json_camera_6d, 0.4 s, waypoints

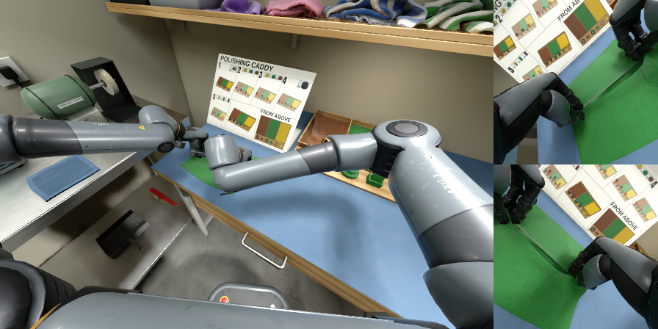R -34 19 599, 0 65 76, 39 -70 60, 0, tips 15 51 118, 24 53 125, 6 59 122, -13 54 121. L -176 -47 656, 2 66 75, -63 59 -51, 6, tips 17 -33 124, 24 -50 125, 6 -60 124, -13 -48 121. Base. Head 5 49. Camera 1298, 0 -66 -75
{"right": {"position": [-0.034, 0.019, 0.599], "rotation": [-0.922, -0.292, 0.253, 0.386, -0.701, 0.600], "gripper": 0.000, "thumb": [0.015, 0.051, 0.118], "index": [0.024, 0.053, 0.125], "middle": [0.006, 0.059, 0.122], "ring": [-0.013, 0.054, 0.121]}, "left": {"position": [-0.176, -0.047, 0.656], "rotation": [0.777, 0.463, -0.427, -0.630, 0.590, -0.505], "gripper": 0.006, "thumb": [0.017, -0.033, 0.124], "index": [0.024, -0.050, 0.125], "middle": [0.006, -0.060, 0.124], "ring": [-0.013, -0.048, 0.121]}, "base": [0.000, 0.000, 0.000], "head": [0.082, 0.849]}

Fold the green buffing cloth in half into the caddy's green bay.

{"right": {"position": [-0.034, 0.022, 0.602], "rotation": [-0.923, -0.288, 0.256, 0.385, -0.697, 0.605], "gripper": 0.000, "thumb": [0.021, 0.071, 0.106], "index": [0.022, 0.030, 0.113], "middle": [0.006, 0.054, 0.120], "ring": [-0.013, 0.052, 0.121]}, "left": {"position": [-0.177, -0.044, 0.660], "rotation": [0.777, 0.462, -0.428, -0.630, 0.588, -0.508], "gripper": 0.001, "thumb": [0.017, -0.036, 0.124], "index": [0.024, -0.049, 0.124], "middle": [0.006, -0.052, 0.125], "ring": [-0.012, -0.048, 0.121]}, "base": [0.000, 0.000, 0.000], "head": [0.081, 0.849]}
